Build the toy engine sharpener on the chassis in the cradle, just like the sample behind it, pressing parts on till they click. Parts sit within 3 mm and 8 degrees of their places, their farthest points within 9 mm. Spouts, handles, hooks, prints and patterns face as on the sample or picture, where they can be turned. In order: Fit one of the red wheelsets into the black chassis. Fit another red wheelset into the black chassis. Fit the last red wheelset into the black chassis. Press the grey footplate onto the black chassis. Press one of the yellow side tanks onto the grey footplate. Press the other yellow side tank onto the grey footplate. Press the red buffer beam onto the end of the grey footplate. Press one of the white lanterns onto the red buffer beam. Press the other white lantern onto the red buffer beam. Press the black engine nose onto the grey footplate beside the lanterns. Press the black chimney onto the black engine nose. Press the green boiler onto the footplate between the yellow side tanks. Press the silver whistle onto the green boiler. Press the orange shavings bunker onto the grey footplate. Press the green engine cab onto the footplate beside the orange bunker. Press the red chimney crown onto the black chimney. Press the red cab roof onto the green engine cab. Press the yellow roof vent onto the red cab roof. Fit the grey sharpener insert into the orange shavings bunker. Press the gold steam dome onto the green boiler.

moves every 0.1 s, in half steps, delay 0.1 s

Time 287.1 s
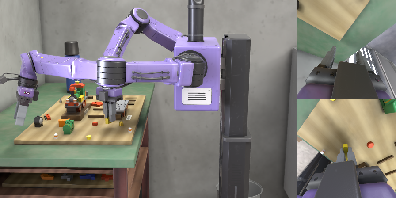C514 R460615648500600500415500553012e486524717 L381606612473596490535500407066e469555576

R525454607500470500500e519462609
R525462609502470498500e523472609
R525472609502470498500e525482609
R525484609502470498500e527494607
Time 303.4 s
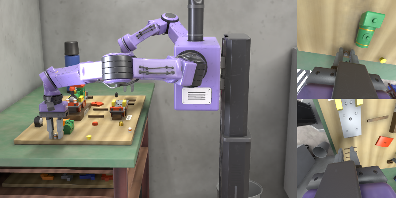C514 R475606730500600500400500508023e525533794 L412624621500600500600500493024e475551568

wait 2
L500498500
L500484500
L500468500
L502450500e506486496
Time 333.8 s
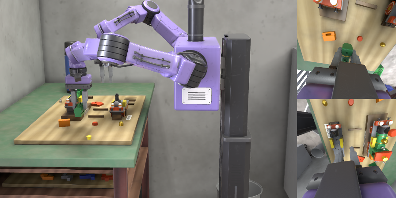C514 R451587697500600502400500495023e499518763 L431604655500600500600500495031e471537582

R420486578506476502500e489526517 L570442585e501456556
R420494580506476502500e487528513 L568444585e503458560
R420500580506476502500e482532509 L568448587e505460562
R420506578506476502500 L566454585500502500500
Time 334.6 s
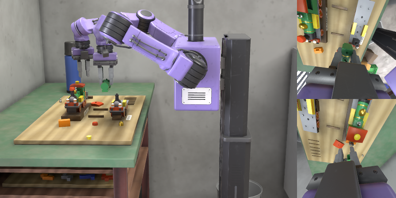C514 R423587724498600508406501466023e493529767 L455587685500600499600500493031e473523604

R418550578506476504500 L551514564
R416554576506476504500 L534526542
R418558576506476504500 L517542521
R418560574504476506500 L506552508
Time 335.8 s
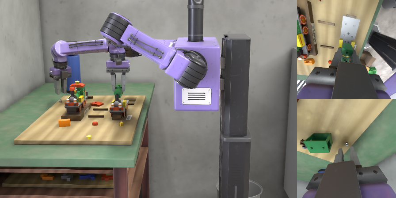C514 R388614757491599512423501436023e478556752 L465598698500600500600500492031e472525616

L500500498
R500502500
hold
hold
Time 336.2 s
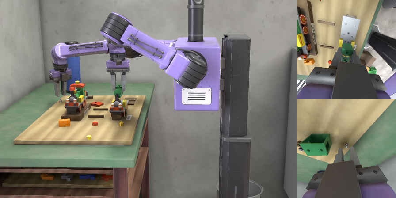C514 R388616757490599512423501436023e478557752 L465598698500600500600500492031e472525616

hold
R500506498 L500504500e494508500
R498516496 L500512500
R498526496 L500522498
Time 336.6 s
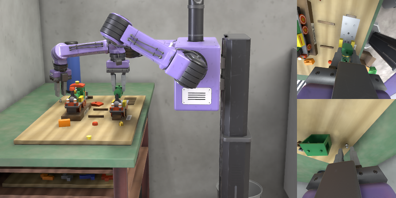C514 R388617757490599512423500436023e478556752 L465598698500600500600500492031e472525616

R500532498 L500532498
R500532500 L500534500
R500526500 L500534500
R500516500 L500526500
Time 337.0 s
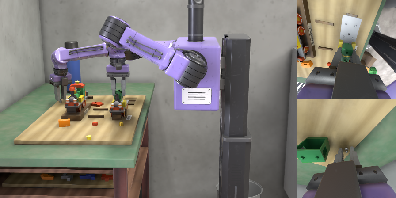C514 R388622757490599512423500436023e477559751 L465604698500600500600500492031e470527616

R502510498 L500520500
L500516500
R500502500500500500477 L500514500
L500516500
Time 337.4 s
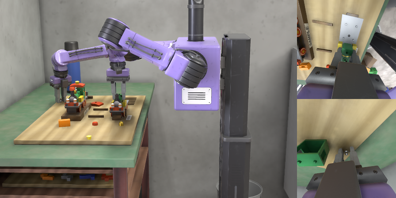C514 R388624757490599512423500436023e477560751 L465608698500600500600500492031e469529617

R500500500 L500518500e494514500
L500522500
R500498500 L500528500
R498492500
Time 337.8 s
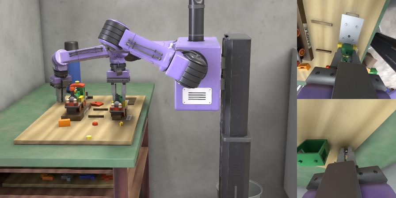C514 R388623756490599513423500436011e477560751 L465609698500600500600500492031e469530617

R496486502 L500524500
R496478502 L500514498
R496472502 L500502498
R498476500 L500496498
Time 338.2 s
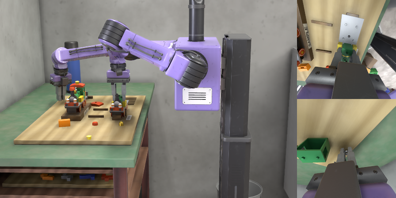C514 R388621757490599513423500436011e477559751 L465609698500600501600501492031e469530617

R500486500 L500492498
hold
hold
hold
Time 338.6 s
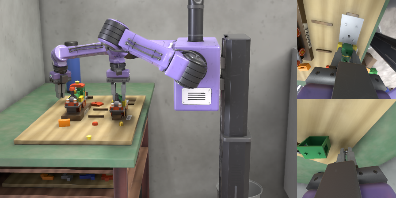C514 R388618757490599512423500436011e477557751 L465608698500600501600500492031e469530617

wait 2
L500502500
L500506500
hold
L500504500500500500510
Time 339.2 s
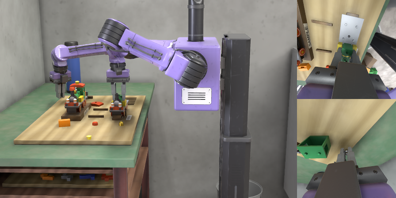C514 R388618757490599512423500436011e477557751 L465608698500600500600500492031e469530617

L500502500500500500504
hold
L502500500
R502496498 L502496500
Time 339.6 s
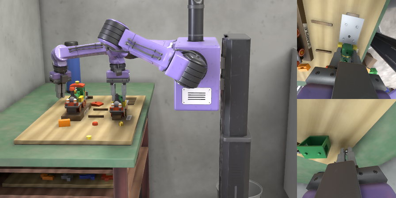C514 R388618757490599512423500436011e477557751 L465609698500600501600500493035e469530617

R508486494500502500500e507494520 L502482500
R519472485500506500500 L500466500
R543458470500512502500 L500450500e508482494
R564446455502518502500 L498442498e510480492
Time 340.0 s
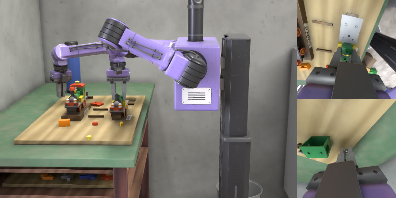C514 R389616756490599513423500437011e478556754 L465606698500600501600500492035e470529617

R579438444502522500500 L492438490500498500500e509480486
R585434440500524500500 L477442481500496500500e511480479
R585432438500524498500 L452454464500492500500e504488468
R585434438500526498500 L429470449500488500521e500498458
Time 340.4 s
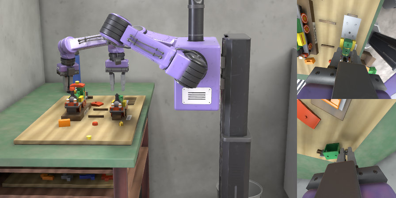C514 R401606747490598515416500446011e486545766 L464596697500600500600500493035e471525614

R583438438502526498500 L415486438500486500500e494508452
R583446438502526498500 L409500434498486500500e492516452
R583456440502524500500 L409512432498486500500
R585466440502524500500 L407520434500484500500
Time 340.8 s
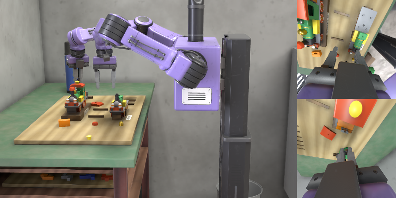C514 R416595736492598517409499460011e492534770 L450592687500600501600500501056e471526606

R585478440502524500500 L407530434500484500500
R583488438502526498500 L407536434500486500500
R583498438502526498500 L409542432500486502500e487536473
R583506438502526498500 L409546432500486502500e485542475
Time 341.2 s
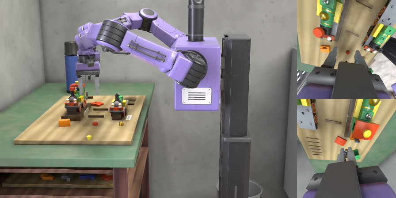C514 R431590726494598519404499473011e497525770 L434597676501600500599499510056e469530600

R583512440502524498500 L409548434500484502500e485544481
R585516440502524498500 L413550438498486500500e487542489
R585520440502524498500 L432550451498488502500e488538495
R583522438502524500500 L454548466
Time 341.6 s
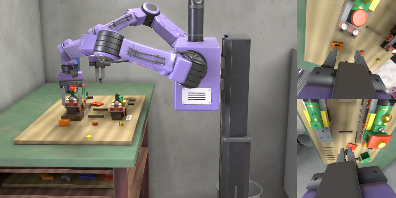C514 R445592715497598521401500488011e500519766 L418605664500600500598499519056e467538596

R583524438502524500500e500476466 L477542483500496502500
R579524442500524500500 L492534492
R564524455500520498500 L498522500
R543524470500514498500 L500514502
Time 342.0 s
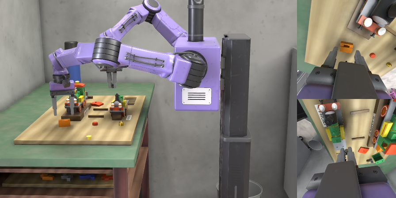C514 R460596705500597523400499502011e500514760 L412613659500600500597500522056e465543596

R521522483
R508518494
R502512498
hold
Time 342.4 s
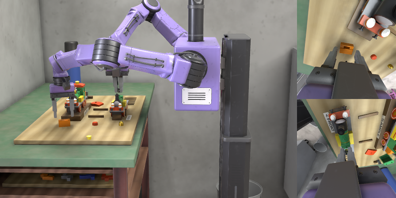C514 R465600701502597523400500509011e499513757 L412615659500600500597500522056e465543596

hold
hold
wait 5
R502506500 L500508500
R502512500 L500516498
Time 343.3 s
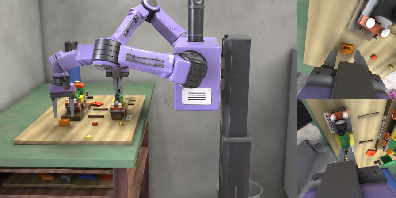C514 R465600701502597523400500509011e499513757 L412615659500600500597500522056e465543596

R502516500 L500528498
R500514500 L500532498
R500516500 L500532500
R500520500 L500526500
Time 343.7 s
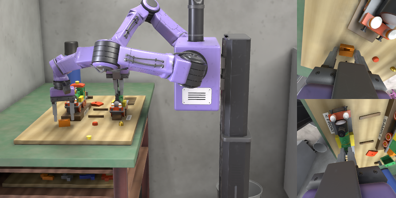C514 R466602701502597523400500508011e498514757 L412619659500600500597500522056e464545596

R500526500 L498518500
R500528498 L498512500
R498524498
R500518500 L498502500500500500460
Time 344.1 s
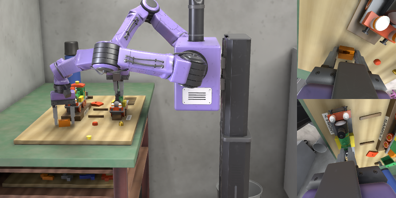C514 R466604701502597523400500508012e498514756 L412622659500600500597500522056e464546597

R500508502 L498500500500500500460
R500500502e500504508 L496502500500500500460
R500494502 L496502500500500498490
R500492500 L498500500500500500490
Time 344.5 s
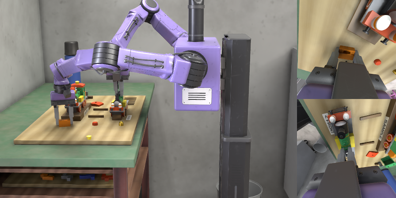C514 R466604701502597523400500508011e498514756 L412622659500600500597500522045e464546597

R500492500 L500494500500500500490
L502486500
L500472500
L500468500
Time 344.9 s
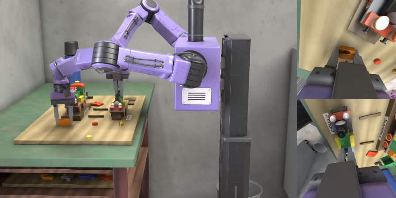C514 R466603701502597523400500508011e498514757 L412621659500600500597500522045e464546596

L500474500
Le500502496
hold
hold
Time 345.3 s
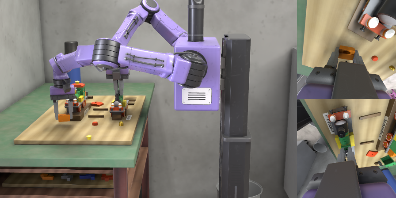C514 R466603701502597523400500509011e498514757 L412617659500600500597500522045e465544596

hold
R500496500
R500492500
hold
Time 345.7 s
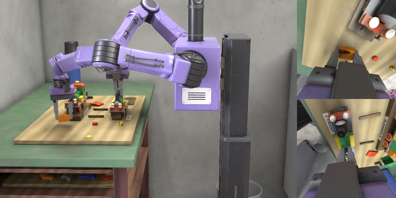C514 R466602701502597523400500509011e498514757 L412617659500600500597500522045e465544596

hold
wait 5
R502492500
R496484500
R466480500
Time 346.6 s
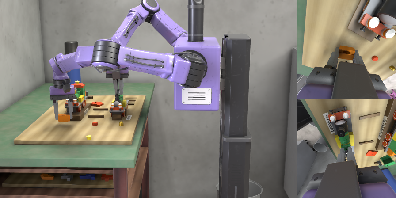C514 R466601701502597523400500509011e499514757 L412617659500600500597500522045e465544596

R432484499
R406500501498500500500e465528482
R402518501e457538480
R432550499e457544486
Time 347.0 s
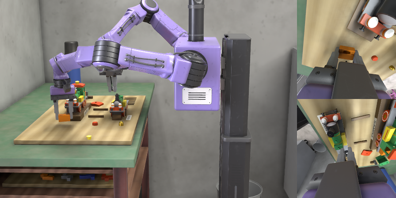C514 R456599701502597523400501509011e496515755 L412617659500600500597500522045e465544596

R466576500e461544488
R492596500e466546494
R500598500e470546493
R500580500
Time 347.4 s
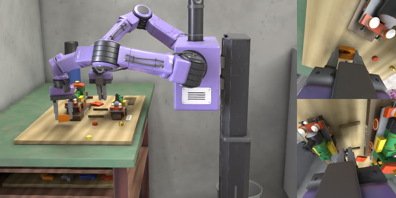C514 R447610701502597522400500509011e489523752 L412617659500600500597500522045e465544596

R502554498
R500532500
R502522500
R500516500
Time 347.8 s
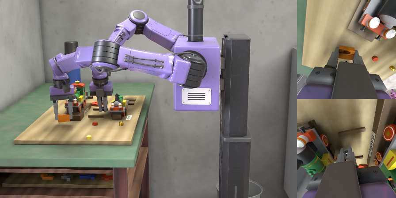C514 R447621701502598522400500508011e486528751 L412617659500600500597500522045e465545596

R500510500
hold
hold
hold
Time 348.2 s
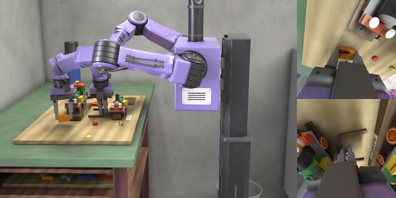C514 R447624701502598522400500508011e485529751 L412617659500600500597500522045e465545596

R502500500500500500510
hold
R500500500
hold
hold
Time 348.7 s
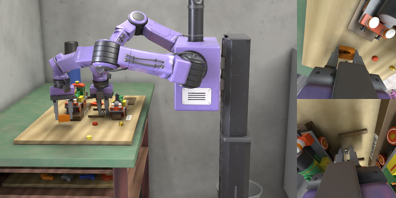C514 R448624701502598522400500508021e485529751 L412617659500600500597500522045e465545596

hold
R500498500
R500492500
R500484500
R502478500
R502474500
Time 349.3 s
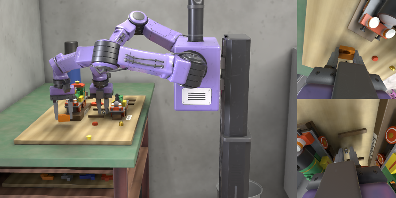C514 R447623701502598522400500508021e485528751 L412617659500600500597500522045e465545596

R500474500
R500476500
R500476500
R500478500e504494506
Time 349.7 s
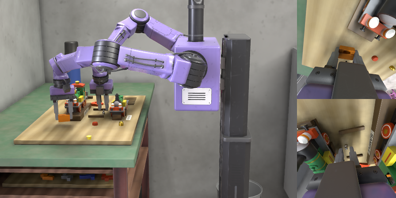C514 R448618701502598522400500508021e487526751 L412617659500600500597500522045e465545596

R500484500
hold
hold
hold
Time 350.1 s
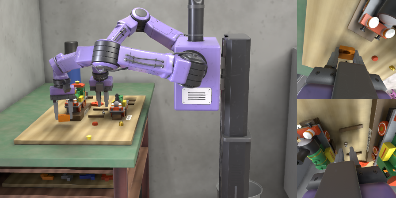C514 R447615701502598522400500508021e488525752 L412617659500600500597500522045e465544596

R500502498488500501500
R500504496476500501500
R500504494466500502500
R500504494466500504500
R500502496474500501500
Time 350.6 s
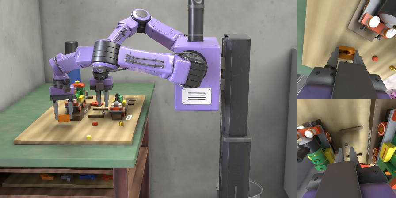C514 R447616700501599511400500508021e489527758 L412617659500600500597500522045e465544596

R500502498
R500500498496500500500
hold
hold
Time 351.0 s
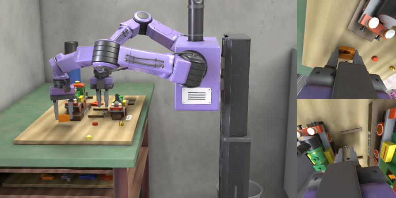C514 R447616699501600500400501508021e491530764 L412617659500600500597500522045e465544596

hold
R500508502
R500516502
R500528502e492518502
R500534500
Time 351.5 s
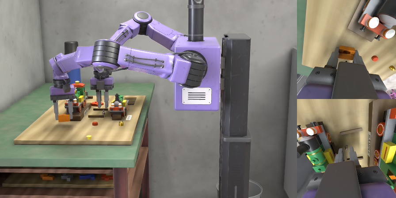C514 R447617700500600500400500508021e490530764 L412617659500600500597500522045e465544596

R500532502
R500526500
R500518500
hold
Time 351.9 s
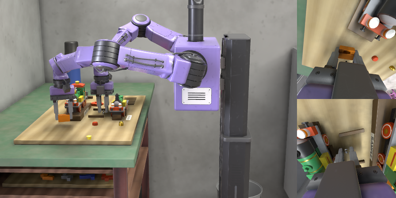C514 R447623700501600500400501508021e489533764 L412617659500600500597500522045e465544596

R500504500
hold
R502500500500500500479
R502500500
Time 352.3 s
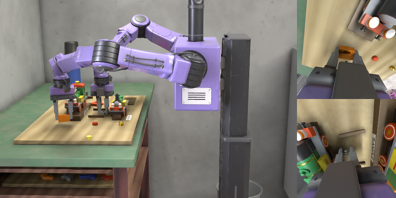C514 R447624700500600500400500508021e488533764 L412617659500600500597500522045e465544596

hold
hold
R500490500
R500474500
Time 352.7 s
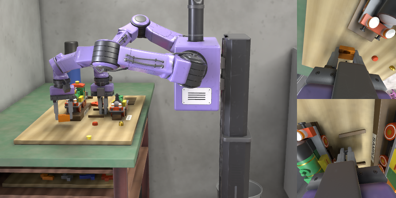C514 R447624700501600500400501508011e488533764 L412617659500600500597500522045e465544596

R500452500
R500436500e516476507
R500426500
R500422500
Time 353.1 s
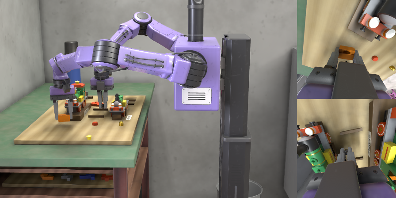C514 R447616700500600500400500508011e490530764 L412617659500600500597500522045e465544596

R508424500
R522430501
R550444502e535470520
R582460504e544474532
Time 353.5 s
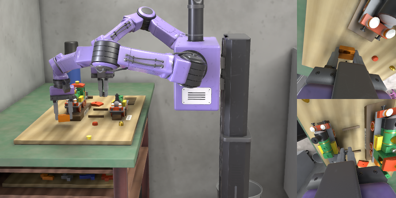C514 R449603700500600500400500509011e495524765 L412617659500600500597500522045e465544596

R594480505
R580496506
R550508504
R522514501
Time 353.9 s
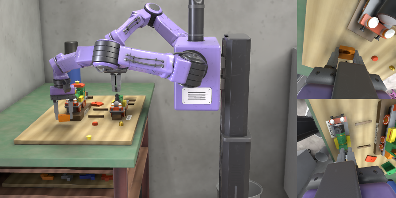C514 R464599701500600500400500508011e502520771 L412617659500600500597500522045e465544596

R506514500
R500510500
R502506500
hold
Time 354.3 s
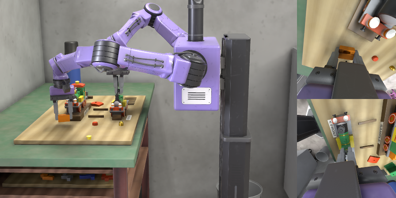C514 R465601701501600500400501508011e503520771 L412617659500600500597500522045e465544596

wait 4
R500500500
hold
hold
R500504498
R500506498
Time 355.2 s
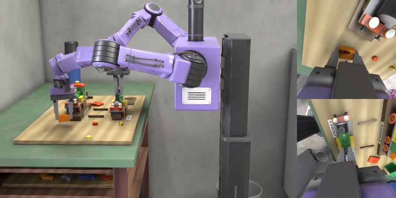C514 R465601701501600500400501508011e502520771 L412617659500600500597500522045e465544596

R500510498
R500512500
R500514500
R502518500
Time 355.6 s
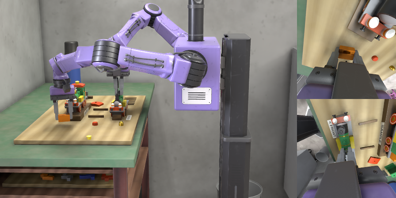C514 R465603700500600500400500508011e502521771 L412617659500600500597500522045e465544596

R500522500
R500520500
R500520500
R500518500
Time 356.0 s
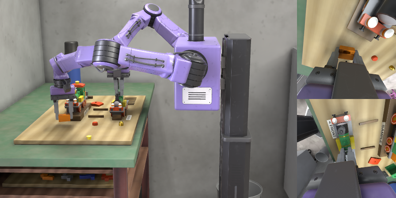C514 R466604700500600500400500508011e501521771 L412617659500600500597500522045e465544596

R500510500
R500502500
R500496500e500504502
R500492500
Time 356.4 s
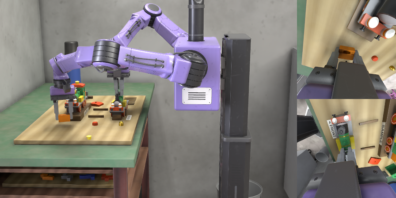C514 R466604700500600500400500508011e502521771 L412617659500600500597500522045e465544596

hold
hold
hold
hold
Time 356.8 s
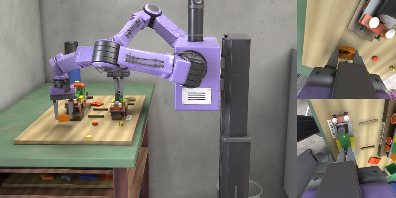C514 R466603700501600500400501508011e502521771 L412617659500600500597500522045e465544596

hold
R500502500
R500506500
hold
R500502500500500500510
R500502500500500500505
